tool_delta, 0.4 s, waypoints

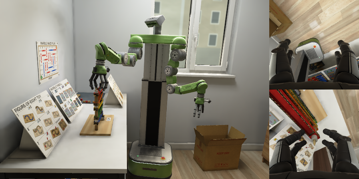R -227 284 1259, -7 99 -12, 83 -1 -55, 49, tips 18 -33 147, 18 33 147, -18 32 147, -18 -32 147. L 581 565 1639, 0 100 0, -51 0 -86, 126, tips 18 74 147, 18 -74 147, -18 -74 147, -18 74 147. Base. Camera 1350, 1 22 98, 100 -4 0

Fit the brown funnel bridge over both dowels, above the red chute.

R522476452502495516503t500499500i500502500m500502500r500498500 L500500500 B500500500
